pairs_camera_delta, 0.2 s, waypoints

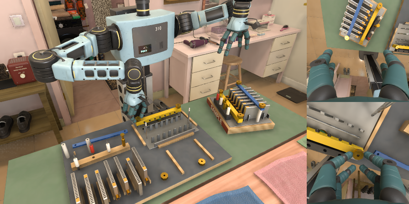R -79 59 875, -3 80 60, -66 44 -61, 23, tips 19 -19 131, 19 21 131, -19 11 131, -19 -12 131. L 352 -235 896, 3 83 56, -85 32 -43, 112, tips 19 66 131, 19 -66 131, -19 -66 131, -19 66 131. Base. Camera 607, -3 -83 -56

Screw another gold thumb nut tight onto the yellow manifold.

R: position x=+0 y=+0 z=+1 rotation rx=+0.1 ry=+1.3 rz=+0.9 grip=-23 thumb thumb_x=+0 thumb_y=+15 thumb_z=-6 index index_x=+0 index_y=-20 index_z=-8 middle middle_x=+0 middle_y=-19 middle_z=-10 ring ring_x=+0 ring_y=+18 ring_z=-9 | L: position x=+0 y=+0 z=+0 rotation rx=-0.1 ry=+0.0 rz=+0.0
